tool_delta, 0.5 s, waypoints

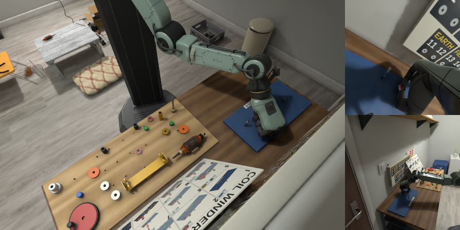R 312 652 340, -1 100 0, 43 0 -90, 7, tips 22 37 129, 24 74 131, 8 53 78, -13 50 69. Base. Camera 673, -4 84 54, 100 5 0

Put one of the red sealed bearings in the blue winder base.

R500500505500500500496t500502499i500498499m500500500r500500500 B500500500
